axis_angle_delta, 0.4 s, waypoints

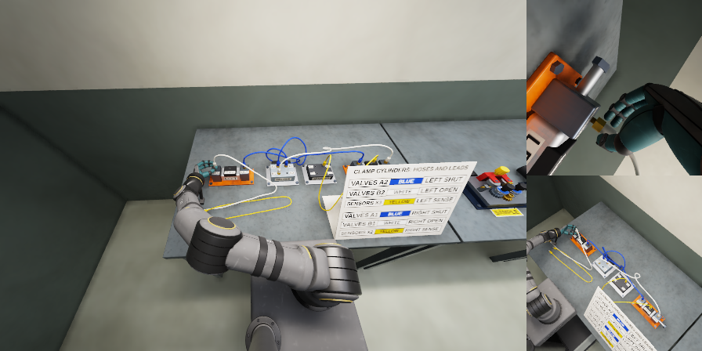R 515 348 939, 65 -69 -32, 71 70 -6, 19, tips 12 23 104, 20 54 105, 5 55 105. Base. Camera 12 156 1544, 59 -3 -81, -6 -100 0

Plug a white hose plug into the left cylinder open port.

position: 0.3 -0.1 1.7; rotation: -0.48 -0.88 0.04 11.0; thumb: 0.0 0.0 0.0; index: 0.0 0.0 0.0; middle: 0.0 -0.1 0.0
base: 0.0 0.0 0.0
